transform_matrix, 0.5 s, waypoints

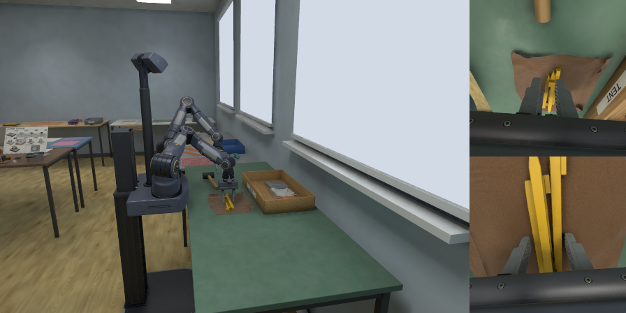R 403 -57 26, 0 0 -100, -100 -1 0, 46. L 382 136 140, 1 -39 -92, 100 1 0, 20. Base. Camera 144 -1588 688, 19 95 -25, 98 -19 0
right matrix: 0.012 -1.000 -0.004 0.403 -1.000 -0.012 0.002 -0.057 -0.002 0.004 -1.000 0.026; gripper: 0.046
left matrix: -0.006 1.000 0.005 0.382 0.922 0.007 -0.386 0.136 -0.386 0.002 -0.922 0.140; gripper: 0.020
base: 0.000 0.000 0.000

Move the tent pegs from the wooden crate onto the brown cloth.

right matrix: 0.007 -1.000 -0.001 0.406 -1.000 -0.007 0.000 -0.069 0.000 0.001 -1.000 0.031; gripper: 0.030
